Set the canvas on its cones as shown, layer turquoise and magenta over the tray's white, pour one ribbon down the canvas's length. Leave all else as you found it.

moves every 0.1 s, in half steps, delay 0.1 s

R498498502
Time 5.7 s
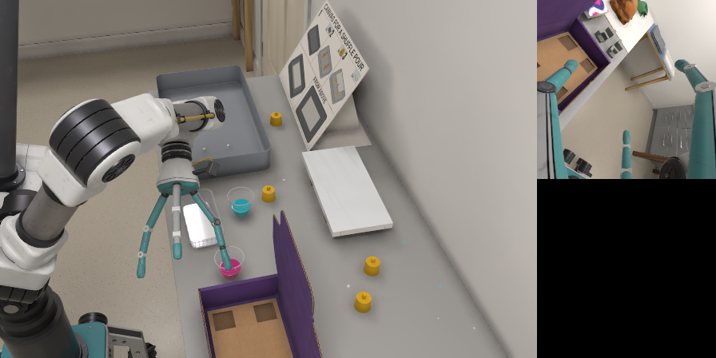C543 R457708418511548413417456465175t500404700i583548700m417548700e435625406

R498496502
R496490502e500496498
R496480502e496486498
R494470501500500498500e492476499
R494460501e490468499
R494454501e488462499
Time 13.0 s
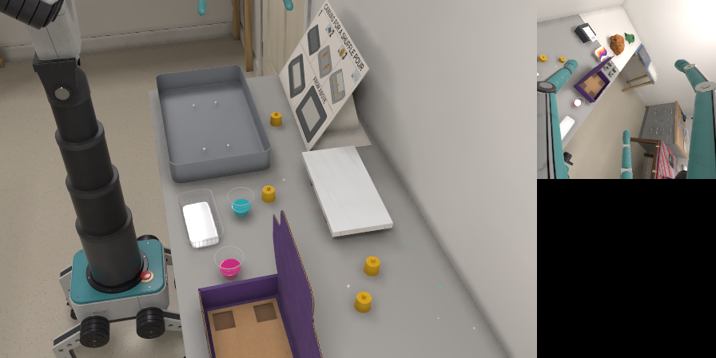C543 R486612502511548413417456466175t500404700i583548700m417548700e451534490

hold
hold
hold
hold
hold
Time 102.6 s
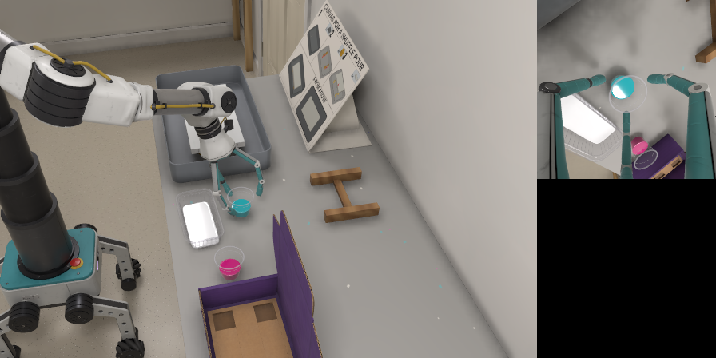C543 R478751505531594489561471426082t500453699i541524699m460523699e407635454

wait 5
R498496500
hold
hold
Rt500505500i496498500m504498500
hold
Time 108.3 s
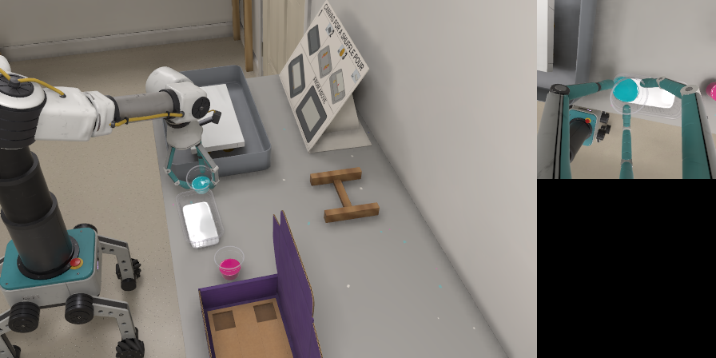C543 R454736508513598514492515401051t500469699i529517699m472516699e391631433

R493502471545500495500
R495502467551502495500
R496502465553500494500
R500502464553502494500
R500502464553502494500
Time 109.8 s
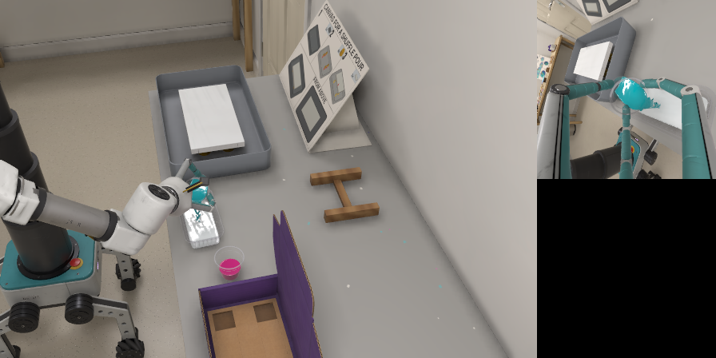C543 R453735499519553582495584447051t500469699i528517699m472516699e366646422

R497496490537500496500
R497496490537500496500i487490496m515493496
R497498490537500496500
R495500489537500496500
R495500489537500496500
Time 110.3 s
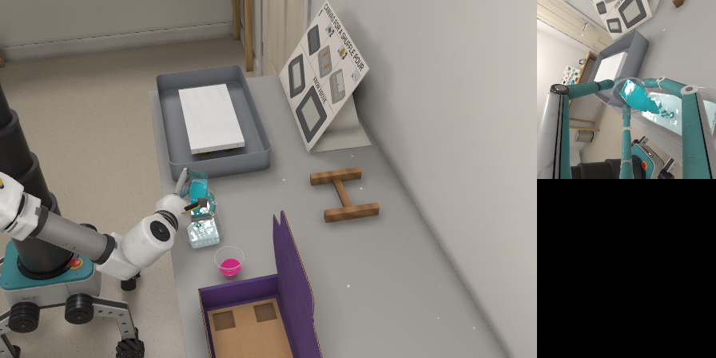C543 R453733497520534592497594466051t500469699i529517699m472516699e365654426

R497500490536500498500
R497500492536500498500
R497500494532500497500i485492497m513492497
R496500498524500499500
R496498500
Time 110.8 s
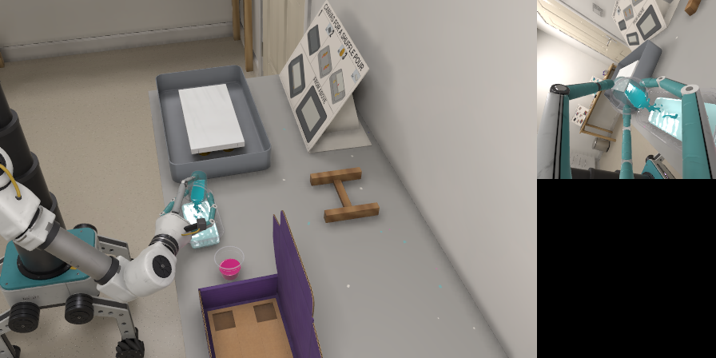C543 R453733495520509598499600491051t500469699i529517699m472516699e369668439

hold
hold
hold
hold
hold
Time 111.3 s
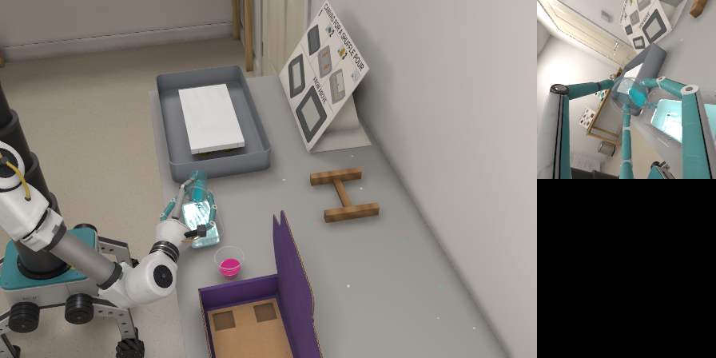C543 R453732495520505598499600495051t500469699i528517699m472516699e370670441

hold
hold
hold
hold
hold
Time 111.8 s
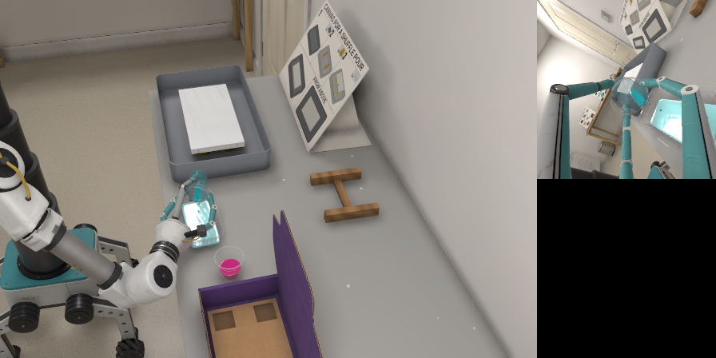C543 R453732495520505598499600495051t500469699i528517699m472516699e370670441

hold
R496494504
hold
hold
hold
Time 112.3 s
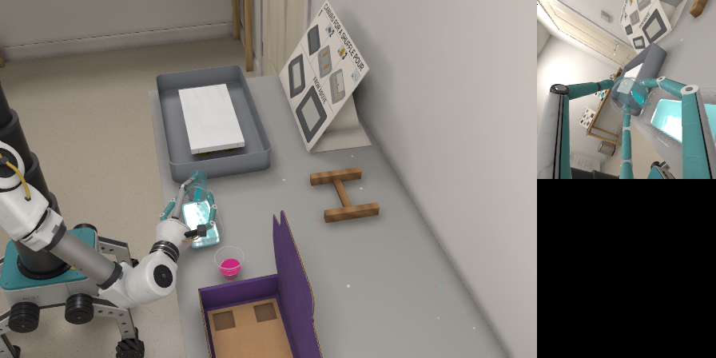C543 R453732495520505598499600495051t500469699i528517699m472516699e370670441

hold
hold
R495496506492500501500
R495494508482500502500
R497492512468500503500
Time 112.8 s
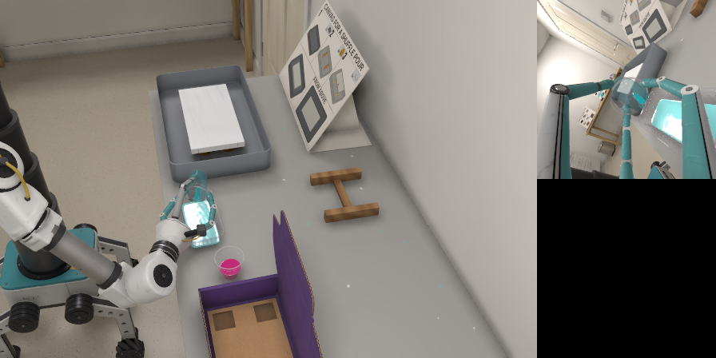C543 R453732495520506598498600494051t500469699i528517699m472516699e369668438

R497490514458500502500
R498490518449500503500
R498492518447500502500
R498492518445500502500
R498494520445500502500
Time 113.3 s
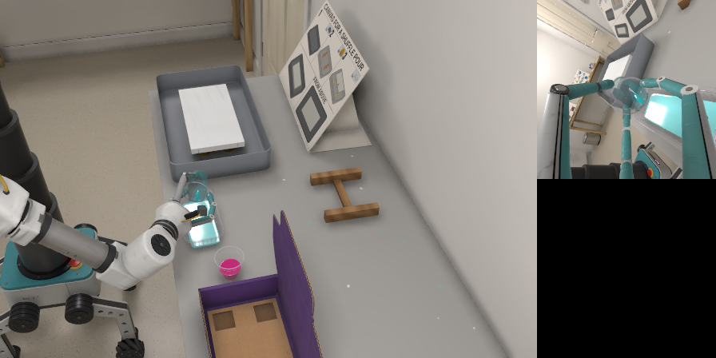C543 R453733497519531593496595469051t500469699i528517699m472516699e365656428

R498496520443500502500
R498496520443500504500
R498498520445500504500
R500496520445500504500
R499492524445500502500
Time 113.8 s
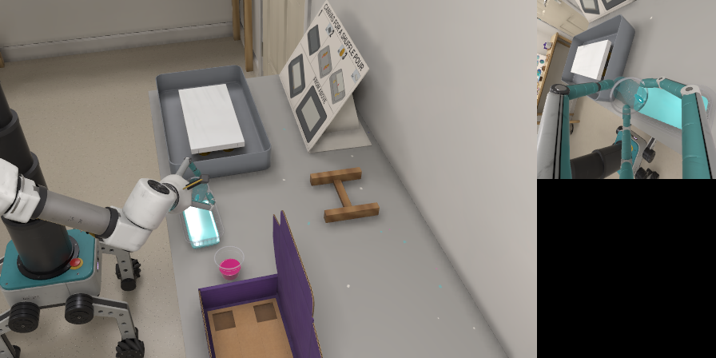C543 R453736500518565574494576435051t500469699i528517699m472516699e368640421

R501486528445500502500
R501482532445500502500e559448516
R500480534443500504500e566454525
R502480534443500504500
R503480532441500504500
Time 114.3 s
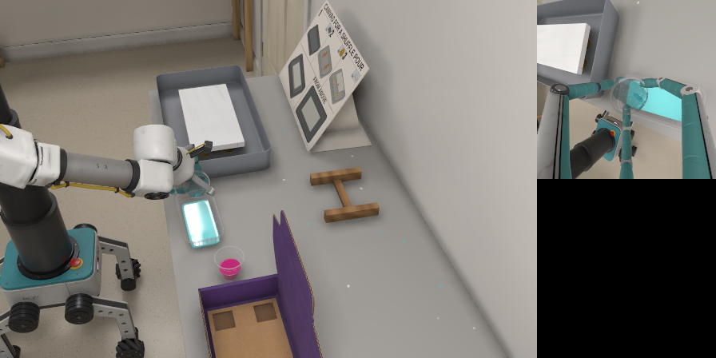C543 R453735504516587547493549413051t500469699i528517699m472516699e379631423

R507482529443498502500
R513484526444494500500
R524492519452484497500
R535496512460474494500
R542504504469464493500
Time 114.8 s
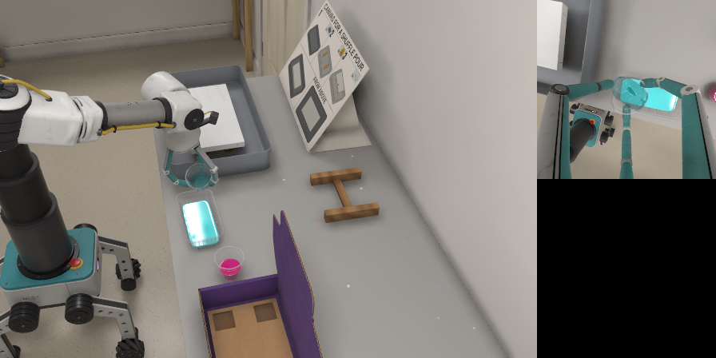C543 R455734507514598516497516401051t500469699i528517699m472516699e393629434

R544508501475458493500
R546510499479454492500
R548510499481454492500
R548510499479454492500
R546512499479454492500
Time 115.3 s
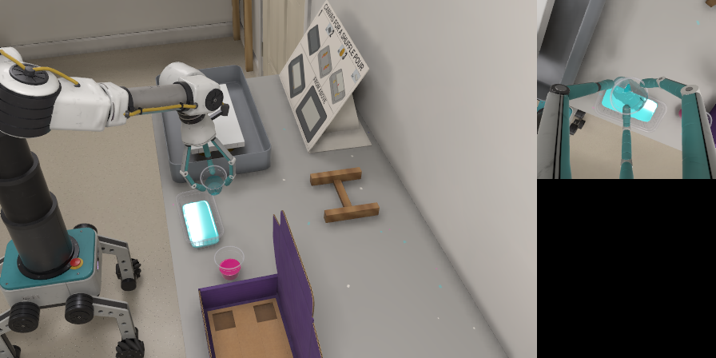C543 R464736506516599504525500403051t500469699i528517699m472516699e400629441

R546512499479454492500
R546512499477454492500
R544510499477456492500
R540512500479460492500
R532530499483468494500
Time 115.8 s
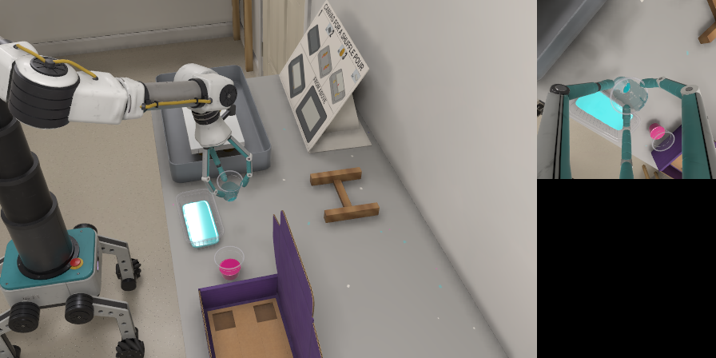C543 R473738505520598496550486414051t500469699i528517699m472516699e404630447

R524548501486476495500e517518534
R512564499
R506564501
R500548500
hold
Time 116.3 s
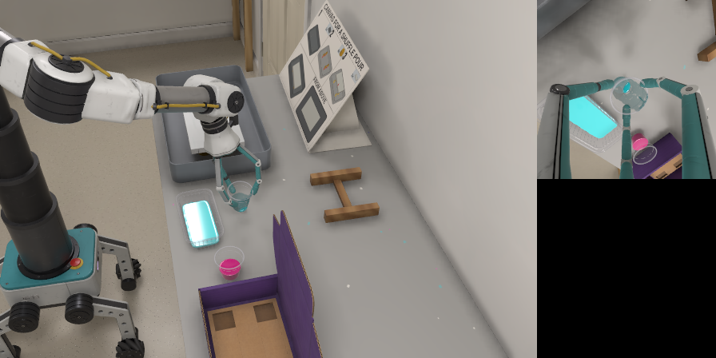C543 R478748504524597491562478425051t500469699i528517699m472516699e408634454

hold
hold
hold
R498498502500498500500
hold
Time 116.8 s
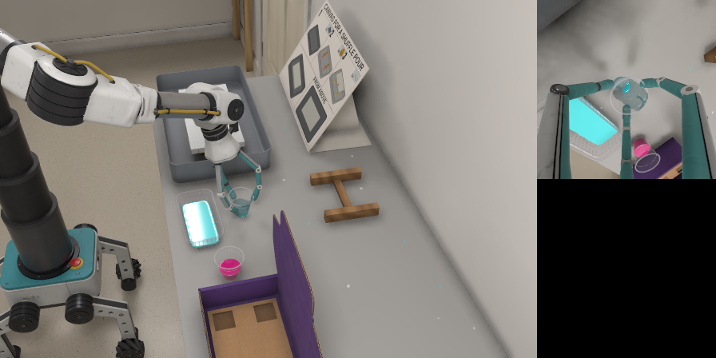C543 R478751504524597491562478425051t500469699i528517699m472516699e408635454

hold
R498496502500500500500
hold
hold
hold
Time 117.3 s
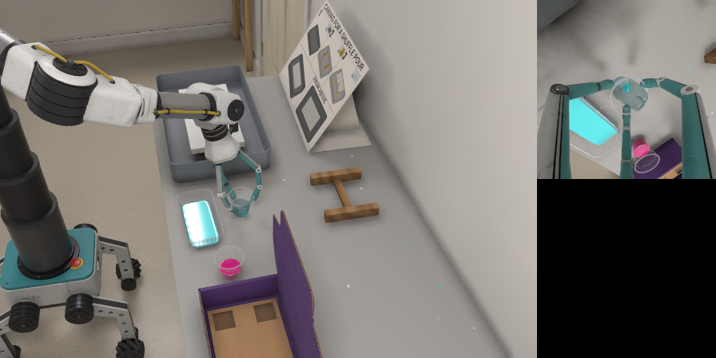C543 R478751504524597492563478425051t500469699i528517699m472516699e408635454

R498498502
hold
hold
Rt500505499i492496498m507496499
Rt500499500i500500501m500500501
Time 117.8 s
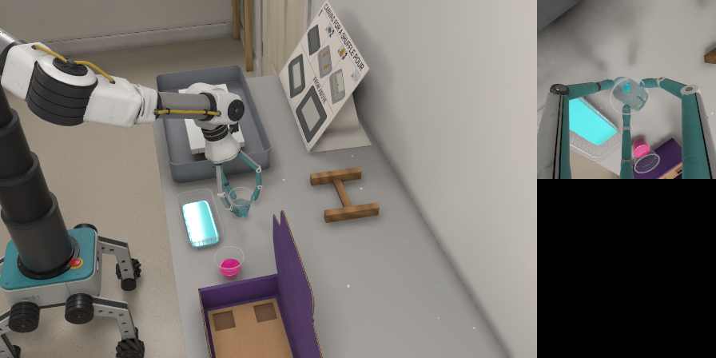C543 R478751504524597492563478425051t500469699i528517699m472516699e408635455

Ri501500500m499500500
Rt500498500i502500500m499501500
Rt500498500i502501499m499501499
Rt500497500i502501500m498501500
R498496502t500491500i507504500m493504500
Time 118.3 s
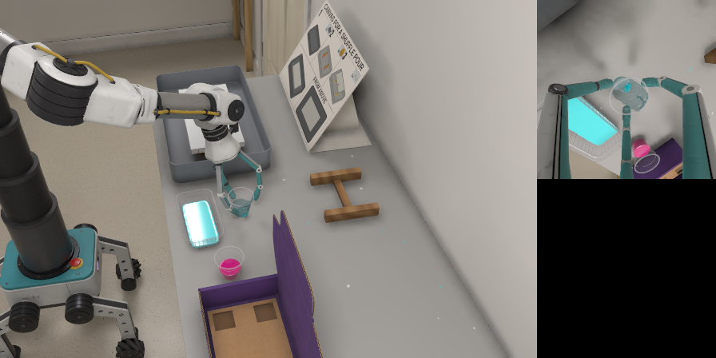C543 R478751504524597492563478425057t500467699i531518699m470518699e408635455

Rt500487500i510506500m490506500
Ri508504500
hold
Rm498501500
hold
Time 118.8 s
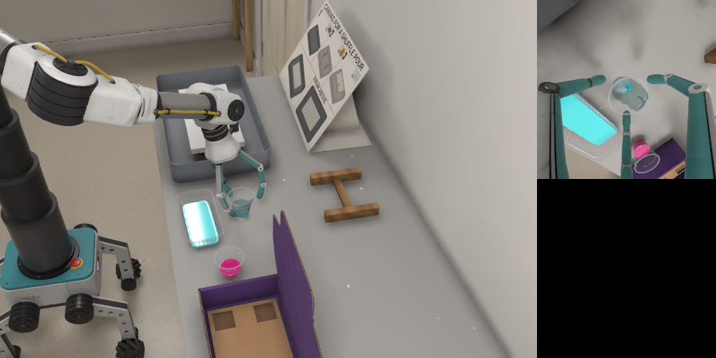C543 R478751504524597492563478425081t500453699i540523699m460523699e408635455

R496484502
R492462503
R488434501
R486408495
R485406472
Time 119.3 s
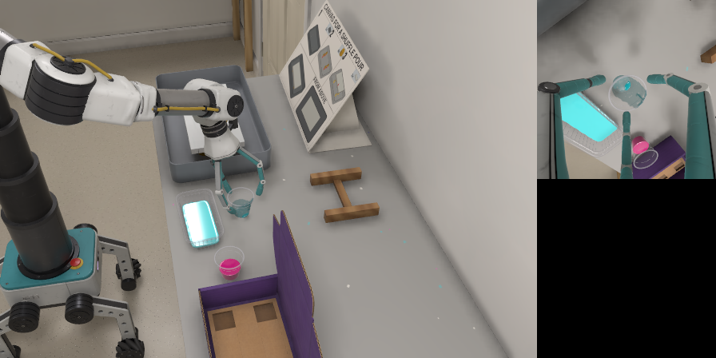C543 R478747504524597492563478425081t500453699i541523699m459524699e407633453

R486422438498500498500
R484452402498500496500
R483474376498498496500
R483488359499498494500
R481494353499498494500
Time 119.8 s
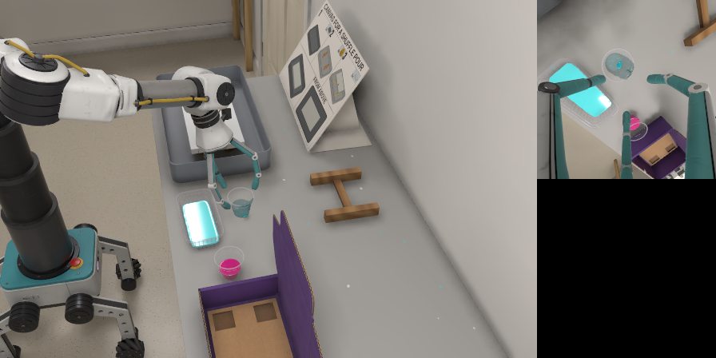C543 R475734490526596491563476426081t500453699i541523699m459524699e398625437

R483498353497498494500
R483498359497498494500
R485498376
R487498398498498496500
R489496428
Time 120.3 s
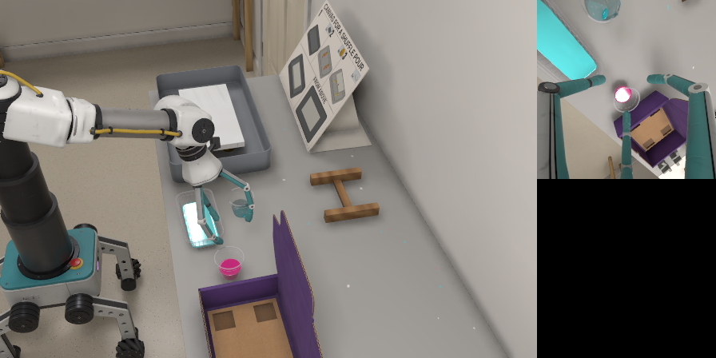C543 R473734463530595490563473427081t500453699i541523699m459524699e384622425

R492496459
hold
hold
hold
hold
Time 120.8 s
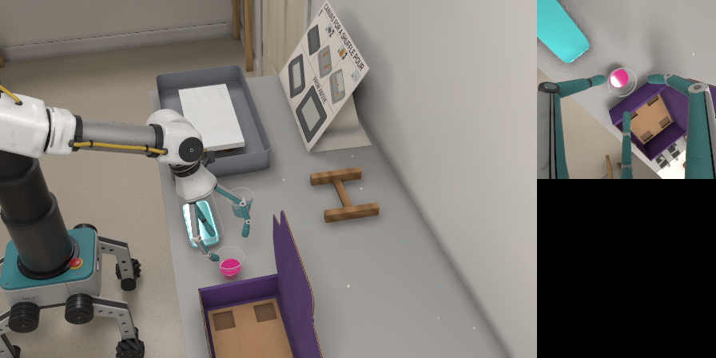C543 R472734456531595490563472427081t500453699i541523699m459524699e382622423

R498520502e509504507
R500546502498502498500
R502568502
R506578503
R506572499
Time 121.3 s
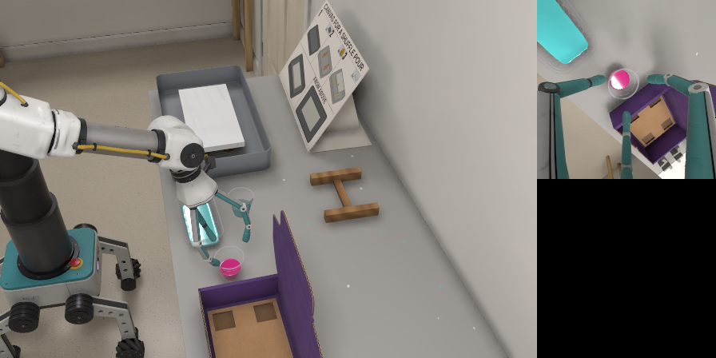C543 R472739456531594490562472427081t500453699i541523699m459524699e384623425

R508562499
R506540499
hold
hold
hold
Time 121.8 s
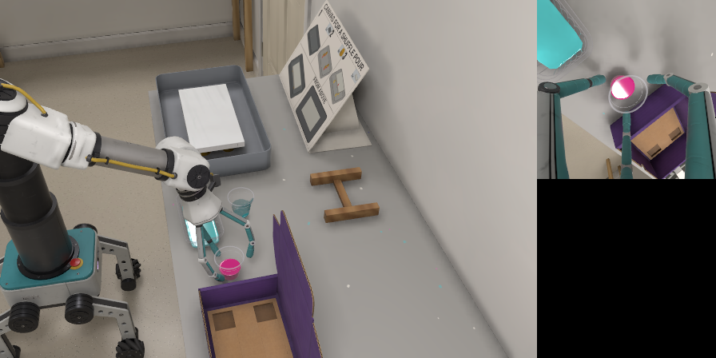C543 R474751455531594489562471427081t500453699i541523699m459524699e388628429

hold
Rt500503500i497499500m502498500
Rt500505500i496498500m504497500
Ri496498500
Rt500505500i496498500m504498500
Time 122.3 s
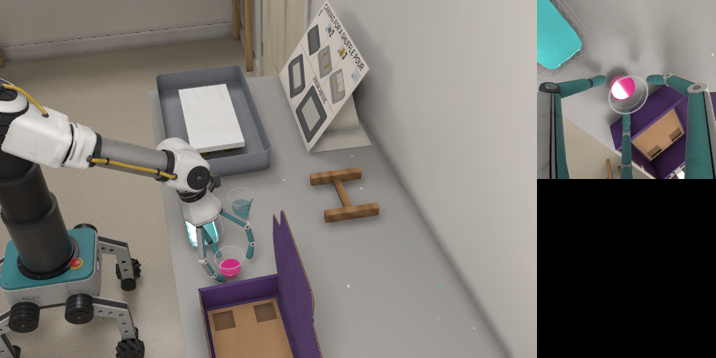C543 R474751455532594489562471427075t500457699i538522699m462522699e388629429

Rt500504500i496498500m504498500
Rt500504500i496498500m504498500
Rt500504500i496497500m504498500
Rt500504500i496498500m504498500
Rt500504500i496498500m504498500
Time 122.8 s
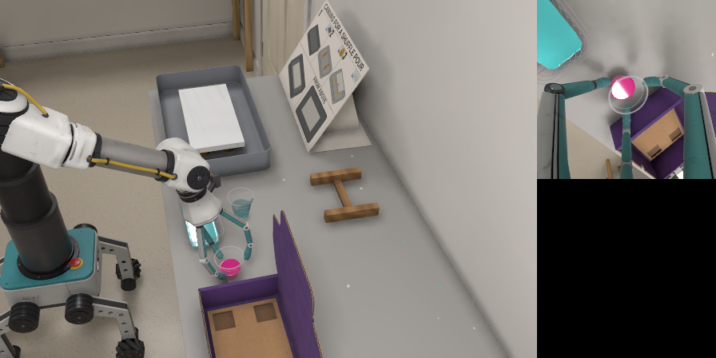C543 R474751455532594489562471427062t500463699i532519699m467519699e388629429

Rt500504501i496498500m504498500
Rt500504501i496497500m504498500
Rt500499500i501500500m500499500
Rt500504499i494496499m506496499
Rt500509497i488493497m512493497
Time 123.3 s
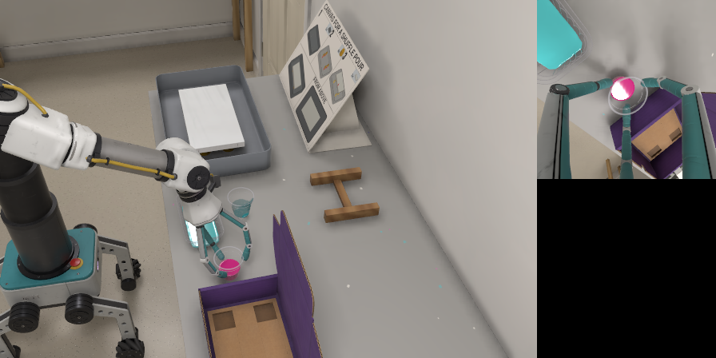C543 R474751455531594489562471427057t500465700i530518700m470517700e388629429

Rt500514497i483490496m516491496
hold
Rt500511498
Rm515491496
Ri486492496
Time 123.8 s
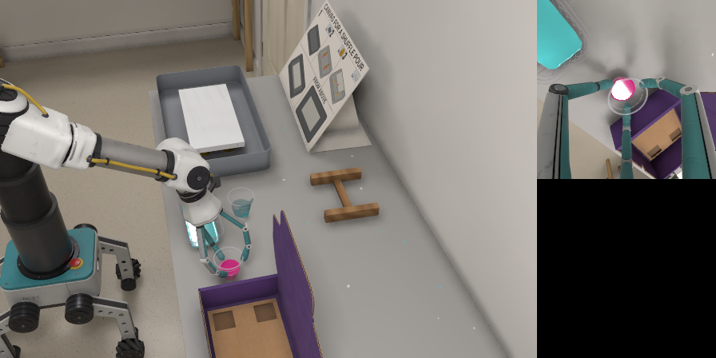C543 R474751455531594489562471427052t500468699i528516699m472516699e388629429

hold
hold
R496472504
R495444510502504500500
R487414527506512503500
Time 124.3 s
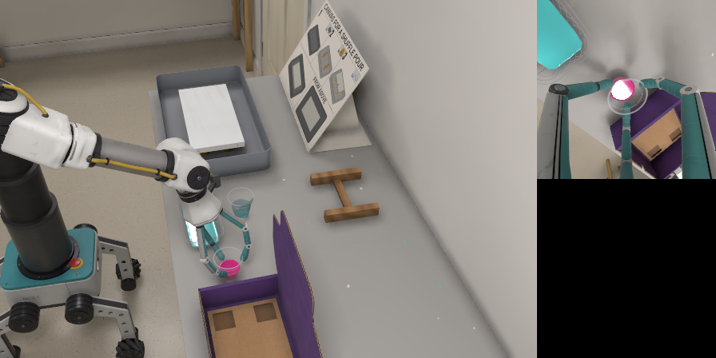C543 R474750455532594489562471427051t500468699i527516699m472516699e387627428

R479398550512522505500
R470396575517532510500
R464404593521540510500
R459422606523544512500e512480505
R454440614523546512500
